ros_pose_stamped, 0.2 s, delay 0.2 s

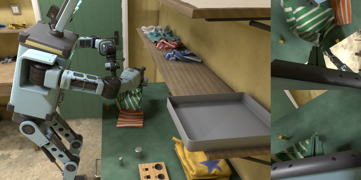R 577 145 882, 19 59 -78, 95 -31 0, 2. L 392 148 947, 10 -41 -91, -59 -76 27, 2. Base. Camera 393 -1240 1600, 9 88 -47, 99 -10 0
right_pose: {position: {x: 0.5770, y: 0.1447, z: 0.8817}, orientation: {x: -0.763, y: -0.555, z: -0.269, w: 0.194}}
right_gripper: {position: 0.0020}
left_pose: {position: {x: 0.3919, y: 0.1482, z: 0.9470}, orientation: {x: 0.931, y: -0.293, z: 0.114, w: 0.183}}
left_gripper: {position: 0.0018}
base: {forward: 0.0000, left: 0.0000, turn_left: 0.000}

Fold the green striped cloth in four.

right_pose: {position: {x: 0.5757, y: 0.1449, z: 0.8897}, orientation: {x: -0.772, y: -0.544, z: -0.273, w: 0.184}}
right_gripper: {position: 0.0002}
left_pose: {position: {x: 0.3919, y: 0.1482, z: 0.9469}, orientation: {x: 0.932, y: -0.293, z: 0.114, w: 0.183}}
left_gripper: {position: 0.0005}
base: {forward: -0.0001, left: -0.0001, turn_left: 0.000}
